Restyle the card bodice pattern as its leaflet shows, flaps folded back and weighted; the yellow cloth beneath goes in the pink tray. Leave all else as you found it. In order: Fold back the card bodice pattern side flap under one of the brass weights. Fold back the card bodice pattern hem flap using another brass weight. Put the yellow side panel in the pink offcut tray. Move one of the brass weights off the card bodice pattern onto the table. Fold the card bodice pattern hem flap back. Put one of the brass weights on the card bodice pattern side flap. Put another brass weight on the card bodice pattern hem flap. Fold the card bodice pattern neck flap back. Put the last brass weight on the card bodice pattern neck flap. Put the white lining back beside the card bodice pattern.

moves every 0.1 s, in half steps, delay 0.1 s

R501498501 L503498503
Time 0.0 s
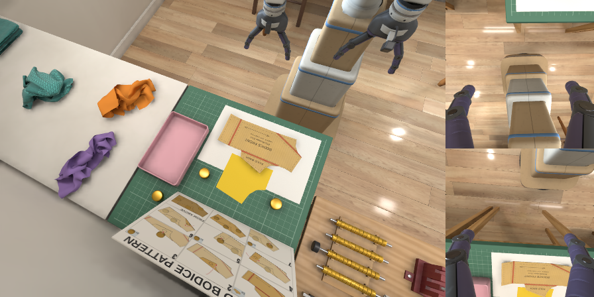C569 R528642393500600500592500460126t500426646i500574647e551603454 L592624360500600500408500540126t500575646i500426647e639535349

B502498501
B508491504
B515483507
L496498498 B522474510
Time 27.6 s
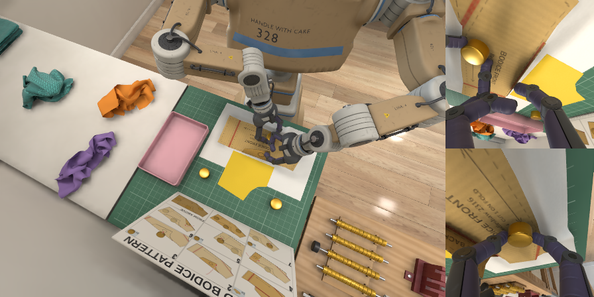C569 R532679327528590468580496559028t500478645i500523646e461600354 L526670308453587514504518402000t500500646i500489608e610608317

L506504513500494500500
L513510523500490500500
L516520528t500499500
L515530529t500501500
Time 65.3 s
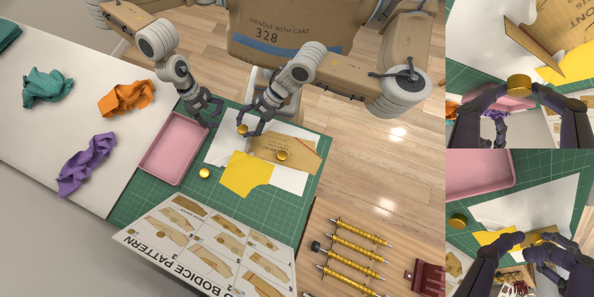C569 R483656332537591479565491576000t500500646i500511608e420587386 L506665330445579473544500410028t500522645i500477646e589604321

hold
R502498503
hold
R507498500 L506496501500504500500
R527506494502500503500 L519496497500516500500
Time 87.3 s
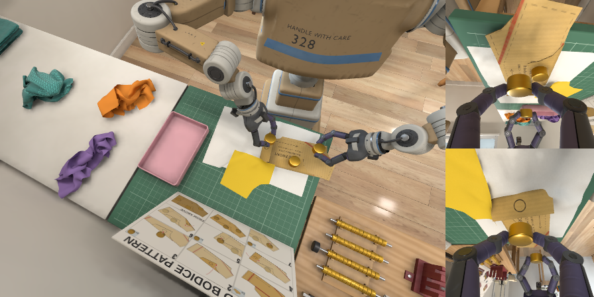C569 R527662319545585473552500585029t500479645i500524646e451592369 L567666309442579520469502405028t500522645i500477646e660607311

R501514502 L492536460489502505500
R501514502 L495536472
R501514502 L498534487496502501500
R501514502 L501528497
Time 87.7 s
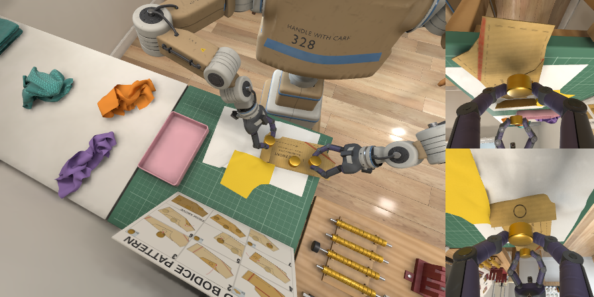C569 R527666319545585473552499585029t500479645i500524646e451594368 L565674302440578517468496405028t500522645i500477646e658611310

R501510502 L501522502
R499504503 L501510502
R499500503
hold
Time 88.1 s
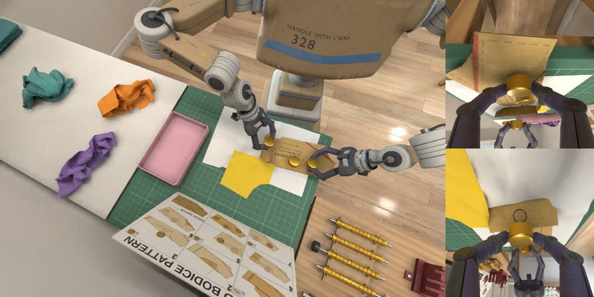C569 R527668319545585473552500585029t500479645i500524646e451596368 L565678301441579517467496406028t500522645i500477646e657613310

hold
L501500502
L501504502
hold
hold
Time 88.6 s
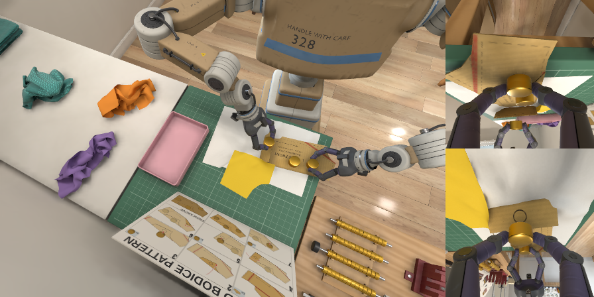C569 R527668319545585473552500585029t500479645i500524646e451596368 L565679301441579517467496406028t500522645i500477646e657614310

hold
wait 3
R502506503
R502514503
R503518501
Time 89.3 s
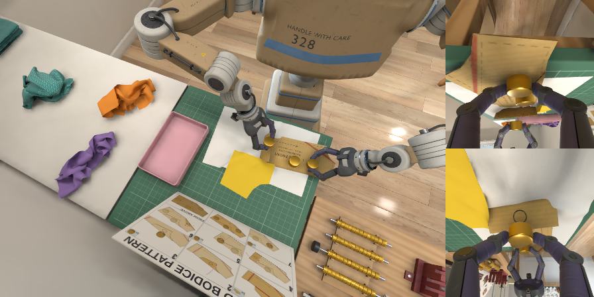C569 R527669319545585473552500585029t500479645i500524646e451597368 L565679301441579517467496406028t500522645i500477646e657614310

R503518501
R504520502
R504518502497502499500
R503516501
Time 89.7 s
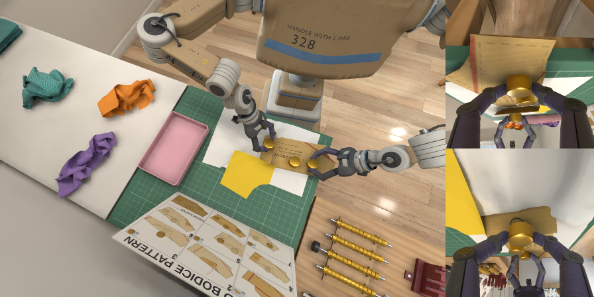C569 R528674319545585473552500585029t500479645i500524646e452601367 L565679301441579517467496406028t500522645i500477646e657614310

R501516502
R501512502
R501508502
hold
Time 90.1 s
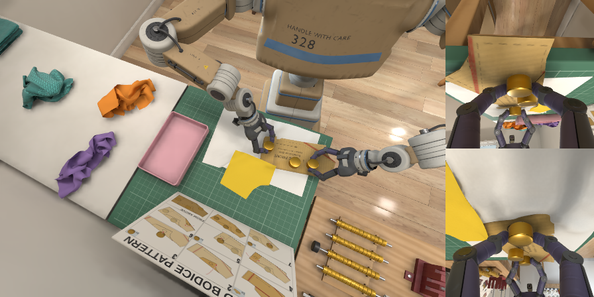C569 R528678319545585472553500585029t500479645i500524646e452603366 L565679301441579517467496406028t500522645i500477646e657614310

Rt500520492i500468485
hold
hold
hold
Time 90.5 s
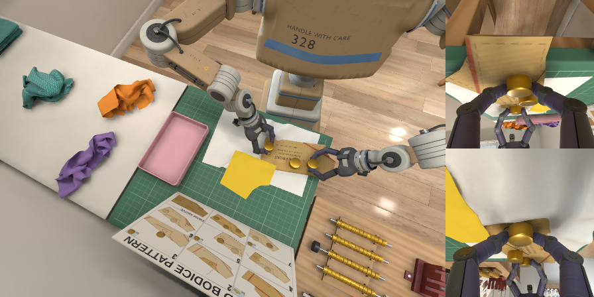C569 R528678319545585472553500585028t500479645i500523646e452603366 L565679301441579517467496406028t500522645i500477646e657614310

hold
hold
hold
hold
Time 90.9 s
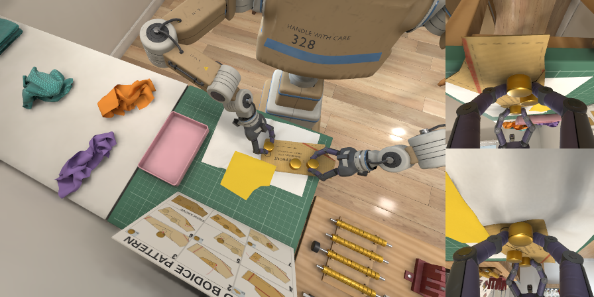C569 R528678319545585472553500585028t500479645i500523646e452603366 L565679301441579517467496406028t500522645i500477646e657614310

hold
hold
hold
hold
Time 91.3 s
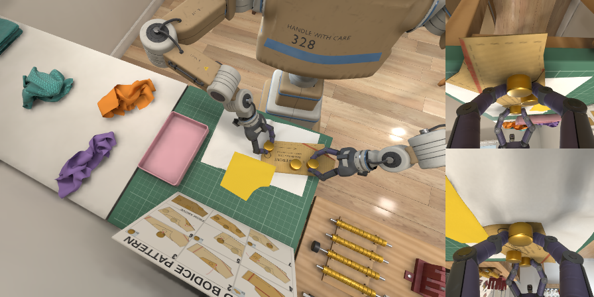C569 R528678319545585472553500585028t500479645i500523646e452603366 L565679301441579517467496406028t500522645i500477646e657614310

hold
hold
hold
hold
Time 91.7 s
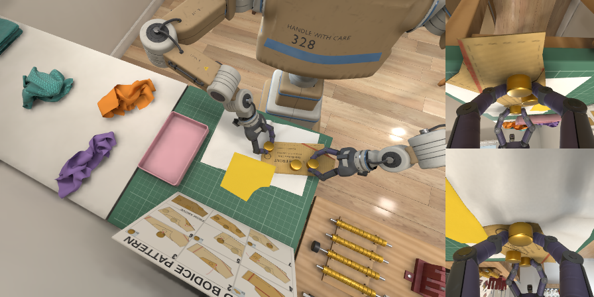C569 R528678319545585472553500585028t500479645i500523646e452603366 L565679301441579517467496406028t500522645i500477646e657614310

hold
hold
hold
hold
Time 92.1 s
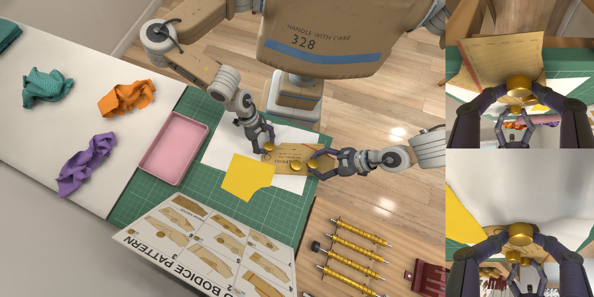C569 R528678319545585472553500585028t500478645i500523646e452603366 L565679301441579517467496406028t500522645i500477646e657614310

hold
hold
hold
hold
hold
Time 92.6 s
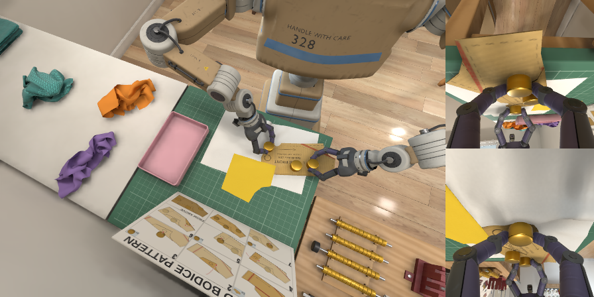C569 R528678319545585472553500585028t500479645i500523646e452603366 L565679301441579517467496406028t500522645i500477646e657614310

hold
hold
hold
hold
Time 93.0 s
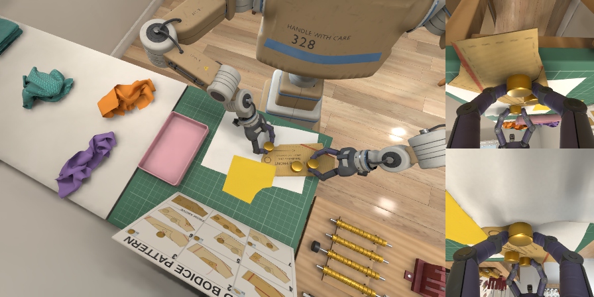C569 R528678319545585472553500585028t500479645i500523646e452603366 L565679301441579517467496406028t500522645i500477646e657614310

hold
hold
hold
hold
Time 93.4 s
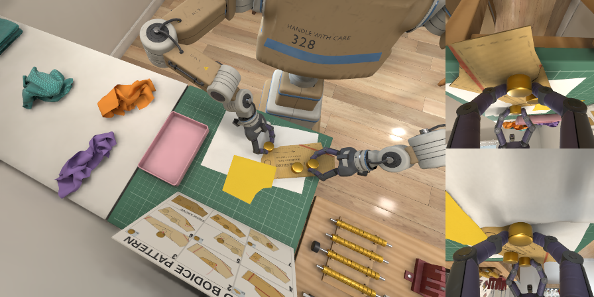C569 R528678319545585472553500585028t500479645i500523646e452603366 L565679301441579517467496406028t500522645i500477646e657614310

hold
hold
hold
hold
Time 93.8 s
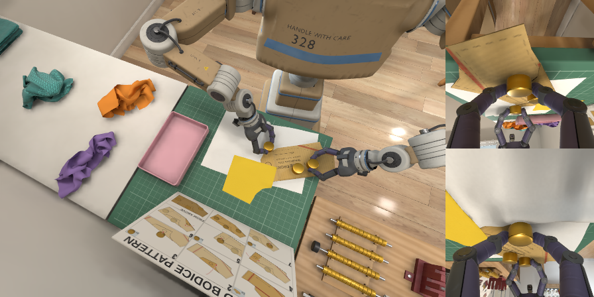C569 R528678319545585472553500585028t500479645i500523646e452603366 L565679301441579517467496406028t500522645i500477646e657614310

hold
hold
hold
hold
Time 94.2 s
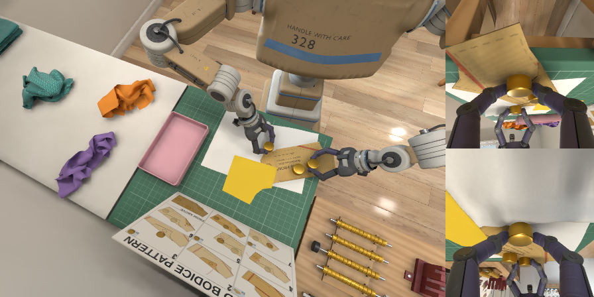C569 R528678319545585472553500585028t500479645i500523646e452603366 L565679301441579517467496406028t500522645i500477646e657614310

hold
hold
hold
hold
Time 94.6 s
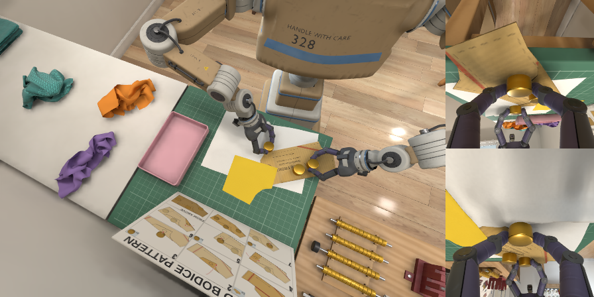C569 R528678319545585472553500585028t500479645i500523646e452603366 L565679301441579517467496406028t500522645i500477646e657614310

hold
hold
hold
hold
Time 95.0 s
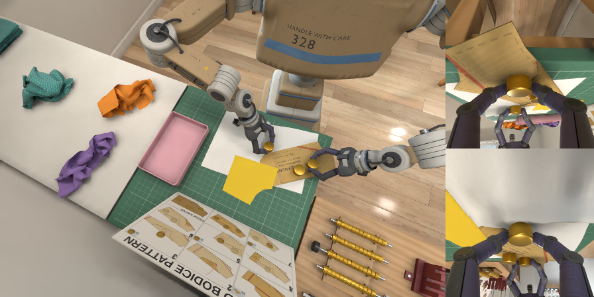C569 R528678319545585472553500585028t500479645i500523646e452603366 L565679301441579517467496406028t500522645i500477646e657614310

hold
Rt500521492i500469487
hold
hold
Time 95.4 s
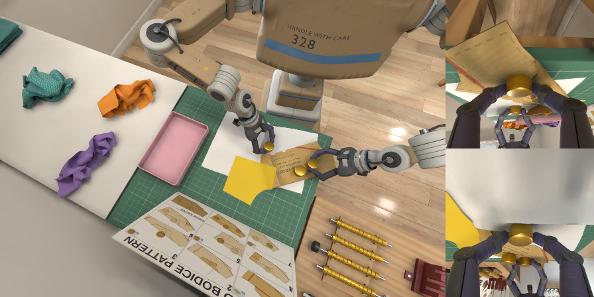C569 R528678319545585472553500585028t500479645i500523646e452603366 L565679301441579517467496406028t500522645i500477646e657614310

hold
hold
hold
hold
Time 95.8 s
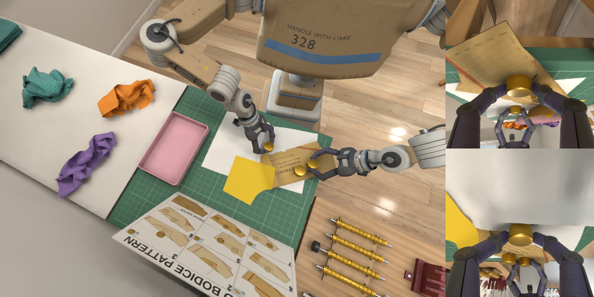C569 R528678319545585472553500585028t500479645i500524646e452603366 L565679301441579517467496406028t500522645i500477646e657614310

hold
hold
hold
hold
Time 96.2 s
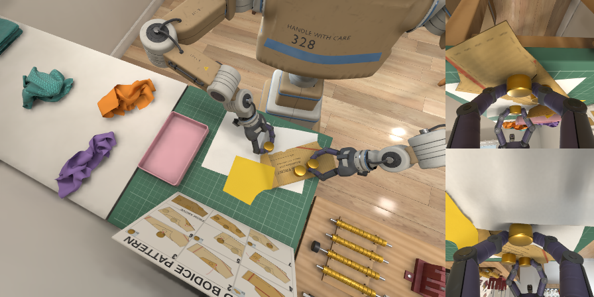C569 R528678319545585472553500585028t500479645i500524646e452603366 L565679301441579517467496406028t500522645i500477646e657614310

hold
hold
hold
hold
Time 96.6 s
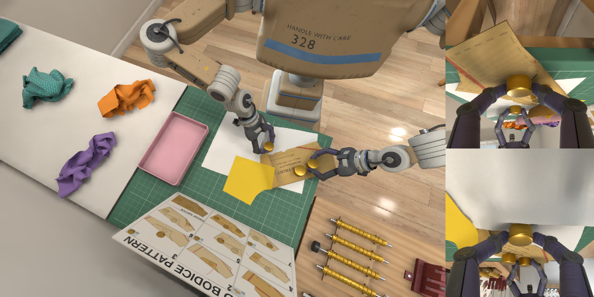C569 R528678319545585472553500585028t500479645i500524646e452603366 L565679301441579517467496406028t500522645i500477646e657614310

hold
hold
hold
hold
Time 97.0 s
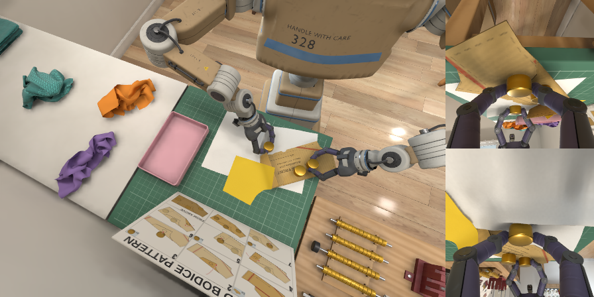C569 R528678319545585472553500585028t500479645i500524646e452603366 L565679301441579517467496406028t500522645i500477646e657614310

R498470504
R496442505
R493434504
R495444503e500462507
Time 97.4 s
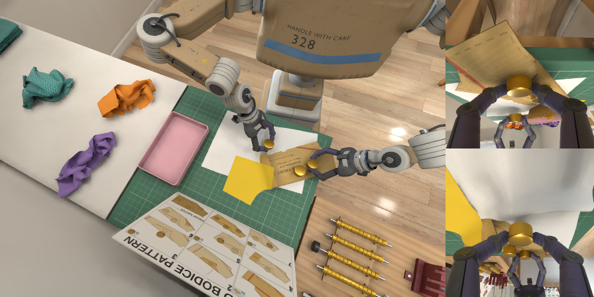C569 R527671319545584471553501585028t500479645i500524646e451600367 L565679301441579517467496406028t500522645i500477646e657614310

R497466502
R499484503
hold
R501496502
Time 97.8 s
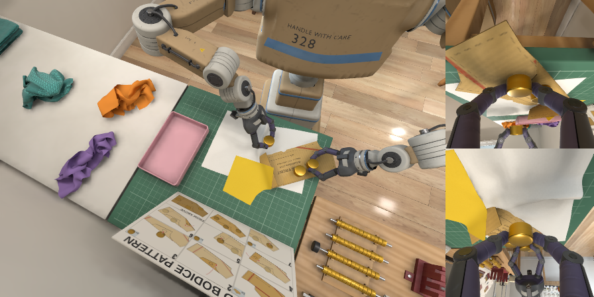C569 R527666319545585472553500585028t500479645i500524646e451595369 L565679301441579517467496406028t500522645i500477646e657614310

hold
R497496502
R471496507 L500486507500496500500
R442496510 L497476514500494500500
R413498507500502500500 L485468532500488500500
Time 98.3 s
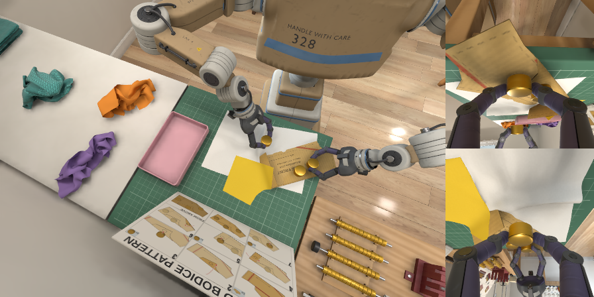C569 R521666320545585472553500585028t500479645i500524646e447595373 L565677302441579516470496405028t500522645i500477646e658613311

R400500495501504502500 L476472550502482499500
R398502477 L469482564503480501500
R402502458500504500500 L463490571503478501500
R406504445 L461494574504478499500
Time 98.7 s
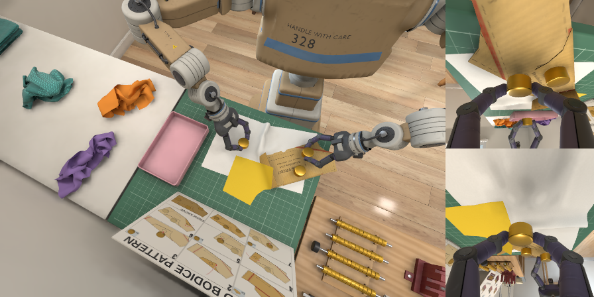C569 R503666317544585471554500584028t500479645i500524646e442596381 L560674312439579510481497402028t500522645i500477646e657613311

R409504440500504500500 L463496571504478499500
R414504440499504503500e517492472 L471508561503484501500
R414504437499504503500 L476520550503488501500e463518498
R416504436498504501500 L488526529
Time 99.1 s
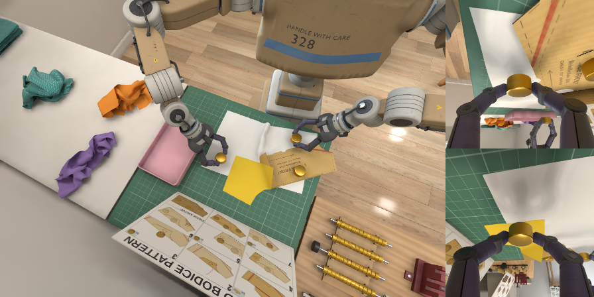C569 R481668303544585471557499582028t500479645i500524646e444596378 L552676326439579503496500400028t500522645i500477646e647618309

R421508440498504501500 L497522514
R442530460 L503514505
R466544475
R483544490
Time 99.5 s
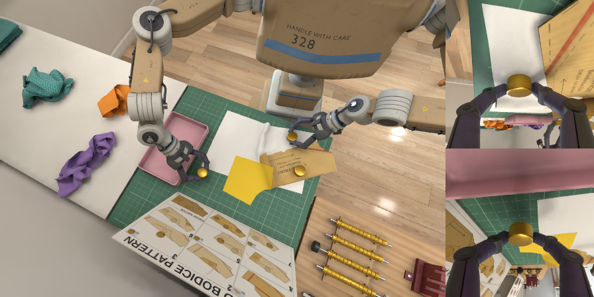C569 R468674293544585470558499582028t500479645i500524646e450599369 L551680328439579502496500400028t500522645i500477646e646620310

R495532496
R503514501
R504502502
hold
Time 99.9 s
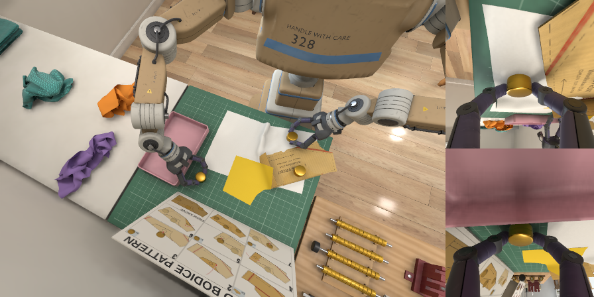C569 R467679292543585469558500582028t500479645i500524646e451602367 L551679328439579502496500400028t500522645i500477646e646620310

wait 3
R504494502
hold
hold
R504496502
hold
Rt500516494i500476491 L501498502498498501500t500484494i500523491
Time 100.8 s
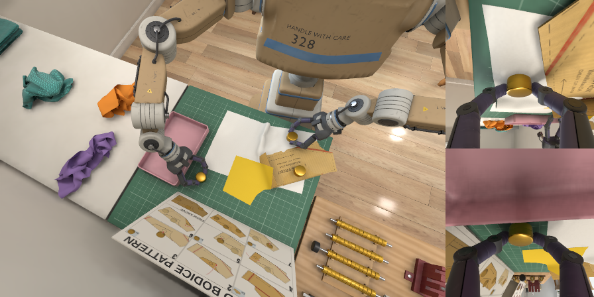C569 R467679292543585469558500581028t500479645i500524646e451602367 L551680328439579502496500400028t500522645i500477646e646620310

Rt500505498i500491498 Lt500494499i500508498
Rt500499500i500501500 L501498502500500500500t500501500i500499500
Rt500497500i500503500 Lt500503500i500497500
Rt500496500i500505500 Lt500505500i500496500
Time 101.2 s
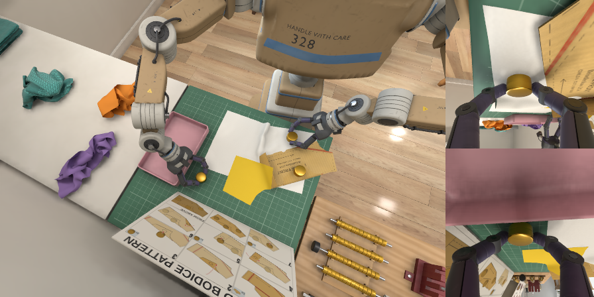C569 R467679292543585469558500581034t500476646i500526647e451602367 L551680328439579502497500400033t500524646i500475646e646620310

Rt500482500i500516500 Lt500516500i500485500
Ri500516500 Lt500515500
Rt500488500i500510500 Lt500510500i500490500
Rt500497500
